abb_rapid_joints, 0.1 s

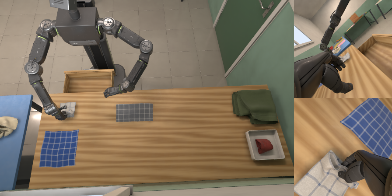R joints 78 23 -102 51 92 -70 29, 582 -185 812, -61 0 -79, 79 0 -61, 0, tips 13 37 103, 18 48 105, 4 46 105, -10 43 102, -23 44 92. L joints 75 61 -94 94 142 -50 -85, 478 179 915, 1 -34 -94, -3 94 -34, 43, tips 12 -11 105, 18 -67 106, 3 -67 105, -11 -68 103, -23 -69 92. Torso joints 723. Base. Camera 1063 432 2217, -38 2 -92, 5 100 0
T_ROB_R: MoveAbsJ [77.7,22.9,-102.4,50.6,92.4,-69.8,28.6], vmax, fine, tool0;
T_ROB_R: g_MoveTo 0.0;
T_ROB_R: Set_thumb [12.8,37.4,102.7];
T_ROB_R: Set_index [17.7,48.3,105.0];
T_ROB_R: Set_middle [3.5,46.3,104.9];
T_ROB_R: Set_ring [-10.4,42.7,102.4];
T_ROB_R: Set_little [-23.4,44.4,91.9];
T_ROB_L: MoveAbsJ [75.1,61.1,-94.2,94.5,141.7,-50.3,-84.6], vmax, fine, tool0;
T_ROB_L: g_MoveTo 43.4;
T_ROB_L: Set_thumb [12.3,-11.3,104.7];
T_ROB_L: Set_index [17.8,-67.2,105.6];
T_ROB_L: Set_middle [3.0,-67.4,105.2];
T_ROB_L: Set_ring [-10.8,-68.0,102.6];
T_ROB_L: Set_little [-23.0,-69.3,92.0];
Set_torso [722.6];
Set_base [0.0,0.0,0.0];

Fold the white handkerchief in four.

T_ROB_R: MoveAbsJ [77.4,23.2,-102.6,51.3,91.4,-68.5,29.4], vmax, fine, tool0;
T_ROB_R: Set_thumb [13.9,47.2,98.7];
T_ROB_R: Set_index [17.1,40.3,102.1];
T_ROB_R: Set_middle [4.1,43.7,103.6];
T_ROB_L: g_MoveTo 43.5;
T_ROB_L: Set_thumb [12.4,-11.7,104.7];
T_ROB_L: Set_index [17.8,-66.7,105.6];
T_ROB_L: Set_middle [3.1,-66.8,105.2];
T_ROB_L: Set_ring [-10.8,-67.4,102.6];
T_ROB_L: Set_little [-22.9,-69.0,92.0];
Set_base [0.2,0.0,0.0];
